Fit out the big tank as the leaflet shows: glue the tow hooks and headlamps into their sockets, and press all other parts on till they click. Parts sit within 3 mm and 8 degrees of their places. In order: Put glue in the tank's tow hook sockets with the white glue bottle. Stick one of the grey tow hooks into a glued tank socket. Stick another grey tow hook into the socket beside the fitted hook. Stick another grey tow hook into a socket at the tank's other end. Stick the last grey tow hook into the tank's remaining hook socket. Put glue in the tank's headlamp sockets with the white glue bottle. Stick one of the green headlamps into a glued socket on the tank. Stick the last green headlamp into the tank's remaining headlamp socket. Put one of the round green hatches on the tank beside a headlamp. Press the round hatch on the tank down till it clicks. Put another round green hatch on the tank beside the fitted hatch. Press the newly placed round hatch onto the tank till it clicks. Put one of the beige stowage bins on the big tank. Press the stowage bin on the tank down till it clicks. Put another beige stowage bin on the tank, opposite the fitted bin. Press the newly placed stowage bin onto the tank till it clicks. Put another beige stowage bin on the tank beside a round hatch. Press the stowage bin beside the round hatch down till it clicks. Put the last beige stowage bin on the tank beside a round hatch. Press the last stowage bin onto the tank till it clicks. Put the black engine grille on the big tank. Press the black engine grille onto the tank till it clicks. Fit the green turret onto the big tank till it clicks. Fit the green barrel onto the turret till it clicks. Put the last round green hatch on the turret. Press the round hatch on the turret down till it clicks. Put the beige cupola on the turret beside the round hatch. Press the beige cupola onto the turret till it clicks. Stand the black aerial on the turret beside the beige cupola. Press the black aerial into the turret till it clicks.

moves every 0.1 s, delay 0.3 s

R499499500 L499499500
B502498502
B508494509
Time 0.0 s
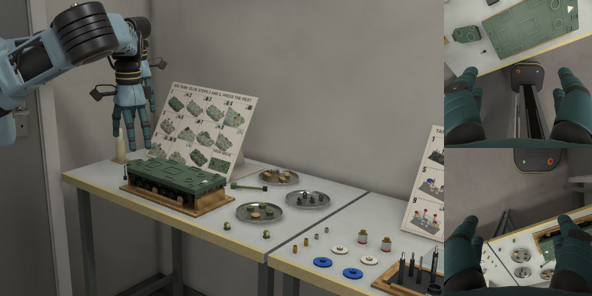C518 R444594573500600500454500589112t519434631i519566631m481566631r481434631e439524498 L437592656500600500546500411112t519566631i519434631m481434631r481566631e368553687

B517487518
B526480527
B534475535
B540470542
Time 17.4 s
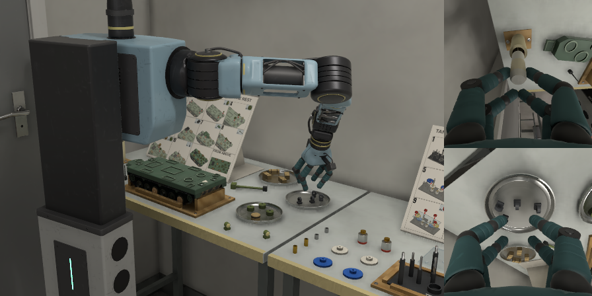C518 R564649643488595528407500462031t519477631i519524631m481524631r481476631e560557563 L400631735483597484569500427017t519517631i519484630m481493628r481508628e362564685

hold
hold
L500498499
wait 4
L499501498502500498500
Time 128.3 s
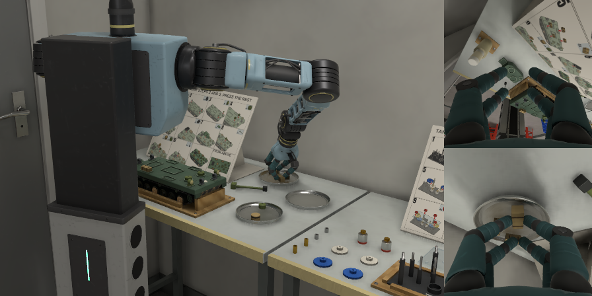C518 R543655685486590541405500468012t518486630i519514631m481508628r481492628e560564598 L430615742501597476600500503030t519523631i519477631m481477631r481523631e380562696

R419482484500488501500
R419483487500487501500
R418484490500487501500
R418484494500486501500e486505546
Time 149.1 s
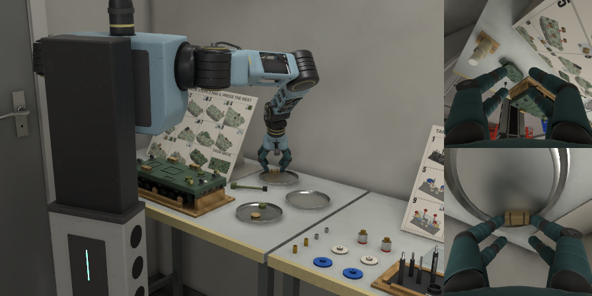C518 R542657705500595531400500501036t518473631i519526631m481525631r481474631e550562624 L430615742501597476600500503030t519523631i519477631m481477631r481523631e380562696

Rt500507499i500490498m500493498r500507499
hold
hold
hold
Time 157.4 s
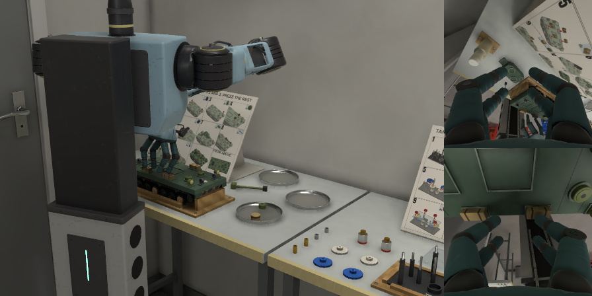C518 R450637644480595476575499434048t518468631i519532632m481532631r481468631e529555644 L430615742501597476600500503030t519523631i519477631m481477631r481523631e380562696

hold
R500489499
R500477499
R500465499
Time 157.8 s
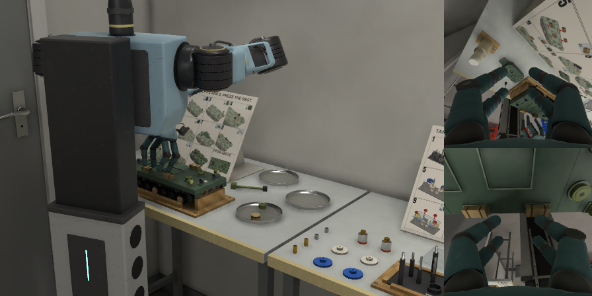C518 R450636644479595477575500434048t518468631i519532631m481532631r481468631e530554644 L430615742501597476600500503030t519523631i519477631m481477631r481523631e380562696

R500460499e505478495
R500464499
R500473499
R500485498
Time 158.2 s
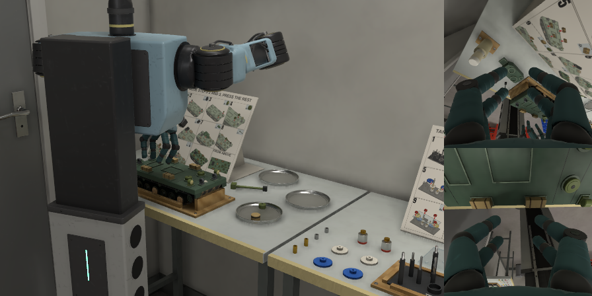C518 R450628644479595477575500433048t518468631i519532631m481532631r481468631e532551643 L430615742501597476600500503030t519523631i519477631m481477631r481523631e380562696

R500493499
hold
hold
hold
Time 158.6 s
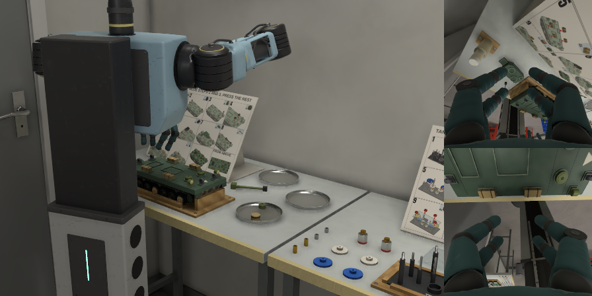C518 R450619644479595477575500434048t518468631i519532631m481532631r481468631e533545641 L430615742501597476600500503030t519523631i519477631m481477631r481523631e380562696

B499499500
B493493500
B482483500
B472473500
B467469499
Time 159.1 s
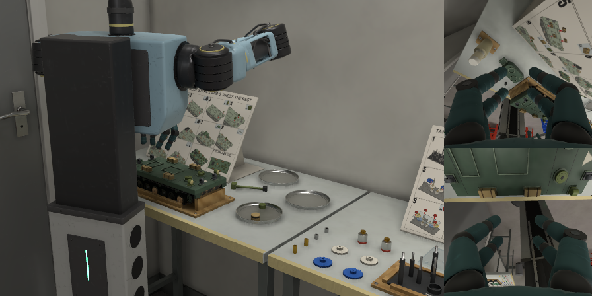C518 R450619644479595477575500434048t518468631i519532631m481532631r481468631e533545641 L430615742501597476600500503030t519523631i519477631m481477631r481523631e380562696

B469471499
B477478500
hold
hold
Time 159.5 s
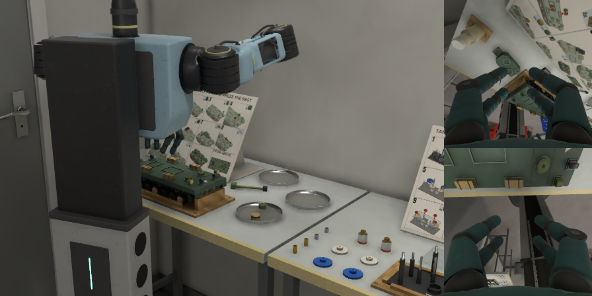C518 R455618631479595477575500434048t518468631i519532631m481532631r481468631e539545628 L436615729501597476600500503030t519523631i519477631m481477631r481523631e385561683

hold
hold
hold
hold
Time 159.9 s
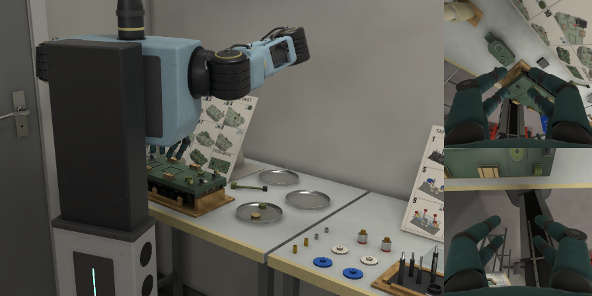C518 R459619623479595477575500433048t518468631i519532631m481532631r481468631e541545621 L439615721501597476600500503030t519523631i519477631m481477631r481523631e390562676

hold
hold
hold
hold
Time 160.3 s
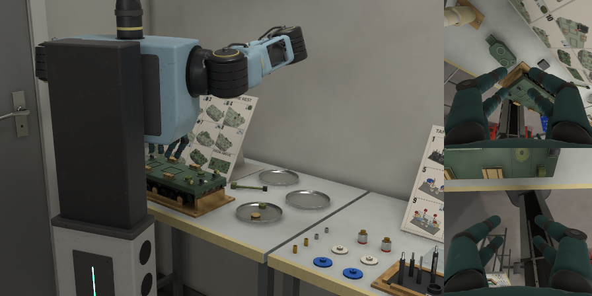C518 R458618624479595477575500434048t518468631i519532631m481532631r481468631e541545621 L439615721501597476600500503030t519523631i519477631m481477631r481523631e389561676

hold
hold
L507504493501485500500t500512500i500488500m500488500r500512500
L513510489502469500500t500520500i500480500m500480500r500520500
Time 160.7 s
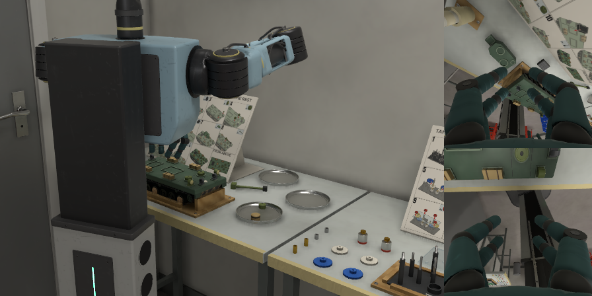C518 R458619624479595477575500433048t518468631i519532631m481532631r481468631e541545621 L439615722501597476600500503030t519523631i519477631m481477631r481523631e389562676

L519517485503455501500
L520521484503450501500t500510500
L522524482502448501500
L522525481502447501500
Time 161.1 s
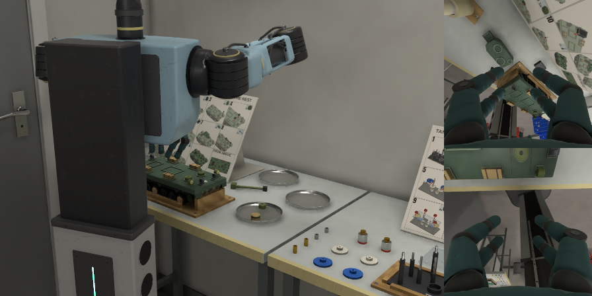C518 R458619624479595477575500434048t518468631i519532631m481532631r481468631e541545621 L441617720504597477598500518048t519533631i519468631m481468632r481532632e387563676

L522526482502446502500
L523527482502446502500
L523528482501447502500
L523528482500447502500
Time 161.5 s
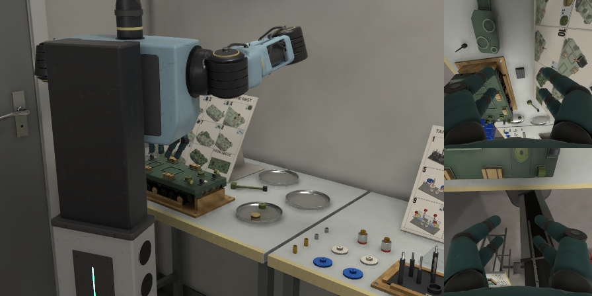C518 R458619624479595477575500434048t518468631i519532631m481532631r481468631e541545621 L448625715514598487570500572069t519543631i519458631m481457631r481543631e381568674

L523529482500447502500
L524529482500447503500
L523530483499448503500
L522530484499450502500
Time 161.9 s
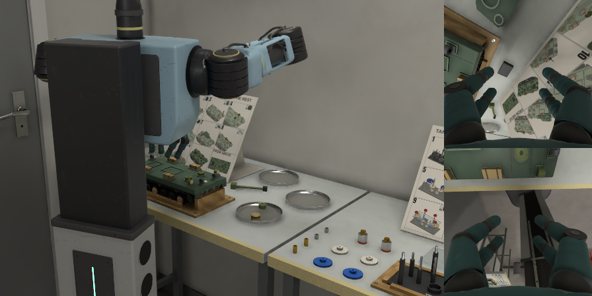C518 R458619624479595477575500433048t518468631i519532631m481532631r481468631e541545621 L456635709516599499512500599069t519543631i519457631m481457631r481543631e381573673

L519527486499457502500
L515523488499466501500
L509514492500479501500
L504506496500490500500
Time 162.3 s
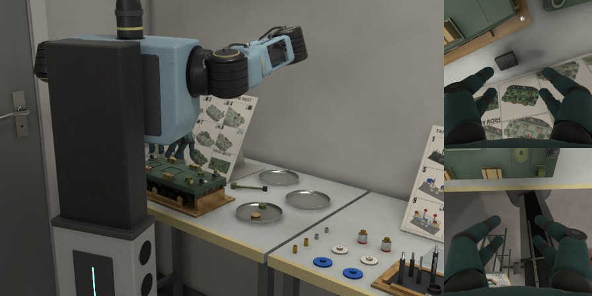C518 R458619624479595477575500434048t518468631i519532631m481532631r481468631e541545621 L465646704510599506450500587069t519543631i519457631m481457631r481543631e389579672

hold
hold
L499510499t500495500i500505500m500505500r500495500
L499520500
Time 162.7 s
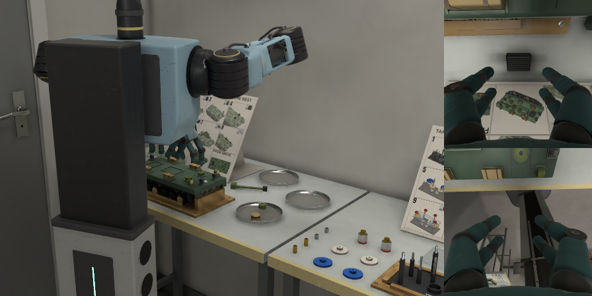C518 R458619624479595477575500434048t518468631i519532631m481532631r481468631e541545621 L469652701507599508426500567069t519543631i519457631m481457631r481543631e395582670

L499524500t500495500i500505500
L500519500t500495500i500505500m500505500r500495500
L499511499t500495500i500505500m500505500r500495500
Lt500499500i500501500m500501500r500499500
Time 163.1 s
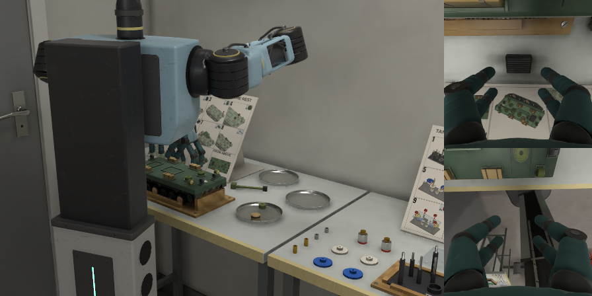C518 R458619624479595477575500434048t518468631i519532631m481532631r481468631e541545621 L468655701507599508426500567063t519540631i519460631m481460631r481540631e395583670

Lt500496499i500507499m500507499r500493499
L500499499t500499500i500501500m500501500r500499500
Lt500496499i500506499m500506499r500494499
Lt500495500i500505500m500505500r500495500
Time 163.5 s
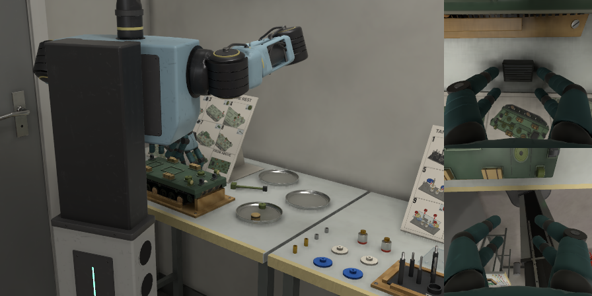C518 R458619624479595477575500434048t518468631i519532631m481532631r481468631e541545621 L468660702507599508426500567054t519535631i519465631m481464631r481536631e396585669

L500501499
L500502499t500496501i500504501m500504501r500496501
Lt500499500i500503500m500503500r500497500
Lt500495499i500508498m500508498r500493498
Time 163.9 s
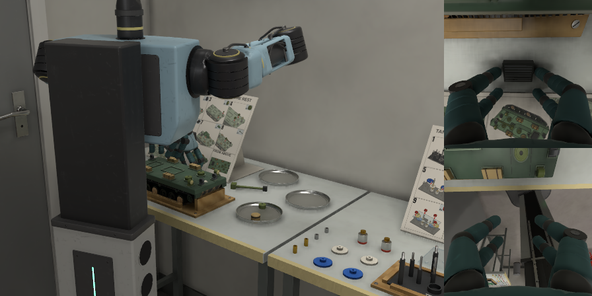C518 R458619624479595477575500434048t518468631i519532631m481532631r481468631e541545621 L468660702507599508426500567045t519531630i519470631m481469631r481531631e396585669

Lt500493498i500512497m500510497r500490497
hold
Lt500491499i500513498m500507499r500492499
hold
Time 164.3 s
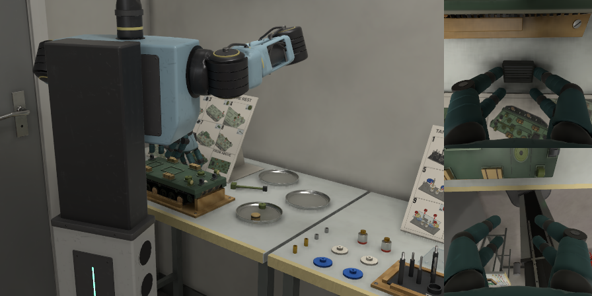C518 R458619624479595477575500434048t518468631i519532631m481532631r481468631e541545621 L469661701507599508426500567041t519529631i519472631m481474631r481526631e397586668

Lt500492499i500512498m500502500r500498500
L500498499t500494499i500509498m500498501r500503501
L499485499500501500500t500496499i500507498m500495501r500505501
L498468497500503500500i500506499m500494502r500506502
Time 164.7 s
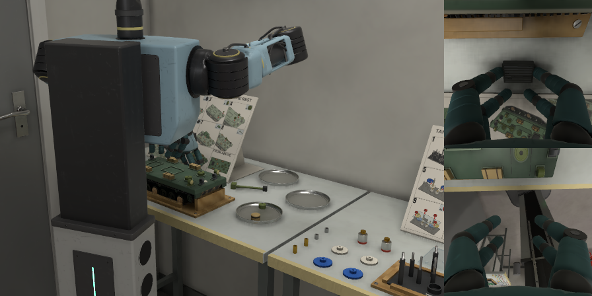C518 R458619624479595477575500434048t518468631i519532631m481532631r481468631e541545621 L469661702507599508426500567039t519528631i519473631m481483629r481516629e397586668

L494449491500511500500t500497499i500505499m500494501r500506501
L489439484500521500500t500498500i500504499
L483442476500533500500m500496501r500504501
L478452470500543500500t500496500i500507499m500501500r500499500
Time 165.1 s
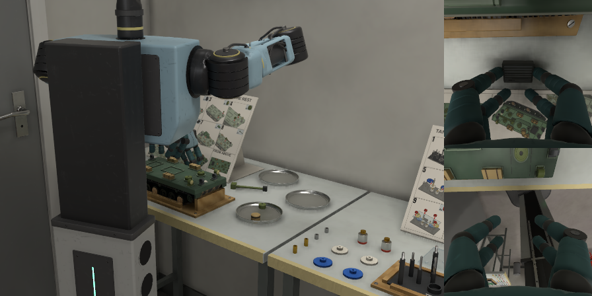C518 R458619624479595477575500434048t518468631i519532631m481532631r481468631e541545621 L468656701507599508427500568040t519528631i519472631m481480630r481520630e395584669

L475466466499549501500t500492498i500512497m500506498r500494498
L474478464499552501500m500508498r500492498
L474490463499553501500i500510498m500504499r500496499
L474499462499553501500t500495499i500508498m500499500r500501500e474492496
